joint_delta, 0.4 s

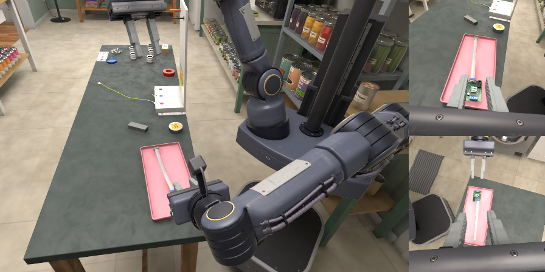R joints 30 14 22 57 7 99 104, 473 -326 371, 22 50 -84, 92 -39 1, 31. L joints -20 77 -4 29 42 95 78, 555 -153 130, -47 -72 -51, -84 54 1, 26. Torso joints 452. Camera 854 73 584, -66 -41 -63, -57 82 7

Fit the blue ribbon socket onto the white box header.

done
